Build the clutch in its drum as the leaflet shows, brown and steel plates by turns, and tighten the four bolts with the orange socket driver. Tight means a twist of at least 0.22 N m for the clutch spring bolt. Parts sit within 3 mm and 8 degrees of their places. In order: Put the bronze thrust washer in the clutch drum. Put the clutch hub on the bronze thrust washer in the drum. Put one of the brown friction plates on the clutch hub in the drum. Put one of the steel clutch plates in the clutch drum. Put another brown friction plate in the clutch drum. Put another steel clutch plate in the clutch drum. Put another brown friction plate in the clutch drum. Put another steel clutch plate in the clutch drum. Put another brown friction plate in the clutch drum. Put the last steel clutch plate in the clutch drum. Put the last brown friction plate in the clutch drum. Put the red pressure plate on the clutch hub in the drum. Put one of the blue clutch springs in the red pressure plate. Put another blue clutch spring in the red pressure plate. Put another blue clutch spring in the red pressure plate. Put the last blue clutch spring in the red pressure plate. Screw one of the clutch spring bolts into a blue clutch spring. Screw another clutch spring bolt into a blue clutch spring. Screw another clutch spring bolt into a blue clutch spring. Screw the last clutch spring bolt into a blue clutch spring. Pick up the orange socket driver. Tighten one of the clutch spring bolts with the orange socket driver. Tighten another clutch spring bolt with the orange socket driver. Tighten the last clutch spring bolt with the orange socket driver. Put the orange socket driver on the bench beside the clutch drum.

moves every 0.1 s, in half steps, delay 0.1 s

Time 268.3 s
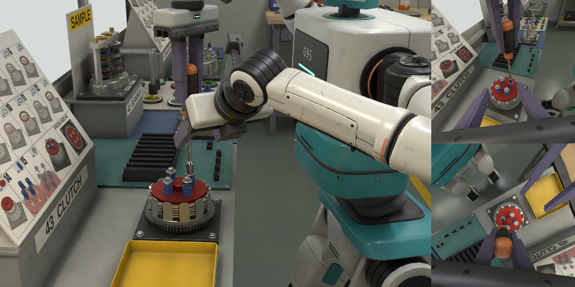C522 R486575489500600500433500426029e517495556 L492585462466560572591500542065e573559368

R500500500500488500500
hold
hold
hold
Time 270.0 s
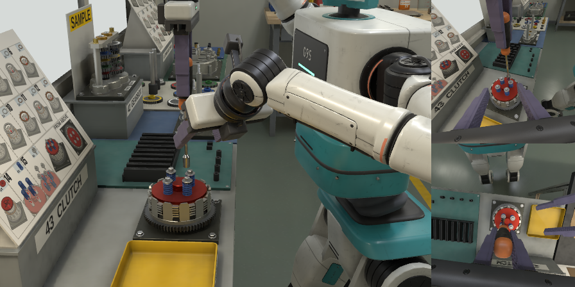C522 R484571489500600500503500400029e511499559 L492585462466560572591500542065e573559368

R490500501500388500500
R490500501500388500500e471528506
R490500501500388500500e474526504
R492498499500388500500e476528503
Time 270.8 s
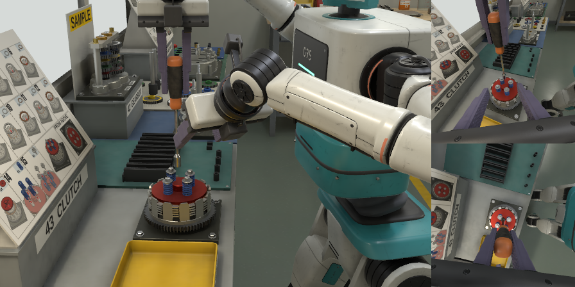C522 R480571489500600499599500517029e498513562 L492585462466560572591500542065e573558368

R493500501502388499500
R490500501502388499500
R490502501500388500500
R491500502500388500500e489520499
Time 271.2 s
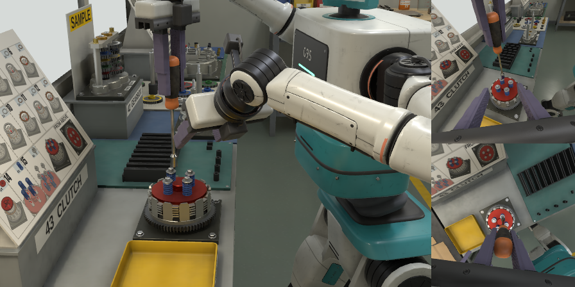C522 R478571489501600500552500586029e494519561 L492585462466560572591500542065e573559368

R494500502500406500500e493512498
R497500500500448500500
hold
hold
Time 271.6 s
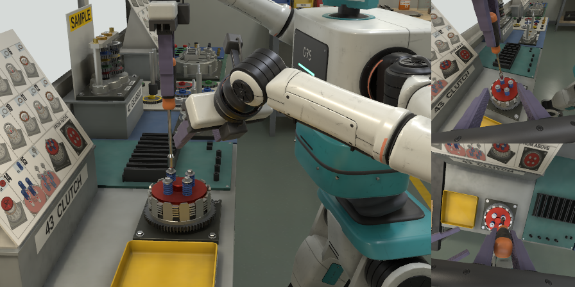C522 R477572490501600500499500600029e492522561 L492585462466560572591500542065e573559368

R500500500500500500500
R498502501500480500500
R498506501500460500500
R500506500500466500500
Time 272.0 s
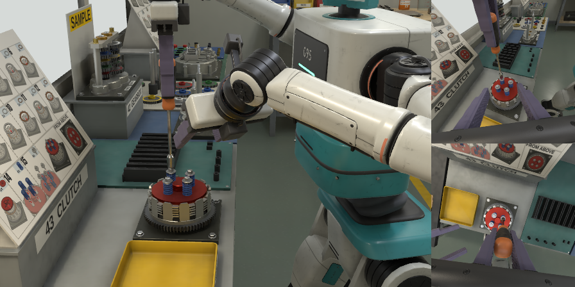C522 R476572490500600500489500599029e492523561 L492585462466560572591500542065e573559368

hold
R500504500
R500508500
R500510500
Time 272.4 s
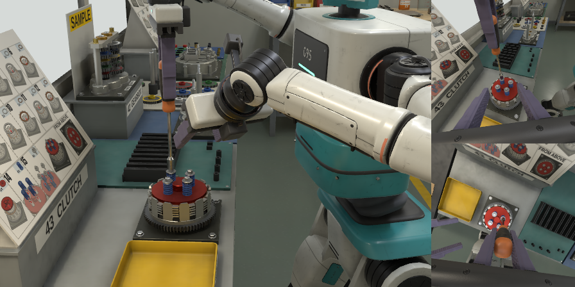C522 R477573490500600500478500598029e491524561 L492585462466560572591500542065e573559368

R500504500500504500500
R500500500500520500500
R500500500500560500500
R500500500500594500500
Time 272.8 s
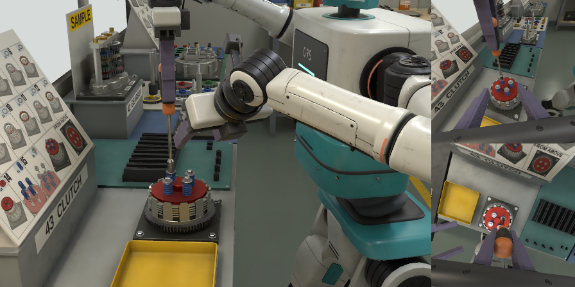C522 R476574490500600500491500600029e491525561 L492585462466560572591500542065e573559368

R500500500500606500500e511478504
R500500500500606500500
R500500500500606500500
R500500500500608500500e514476501
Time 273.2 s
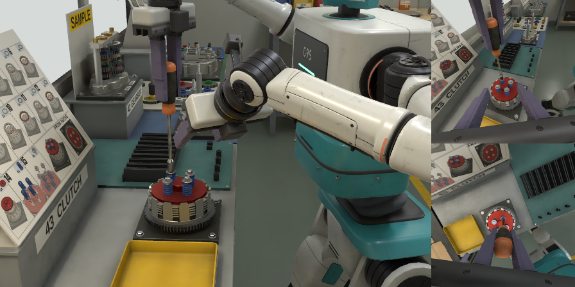C522 R476574490500600500565500576029e493521562 L492585462466560572591500542065e573558368

R500500500500608500500
R500500500501608502500
R500500500501608502500
R498500501500608500500e520472499
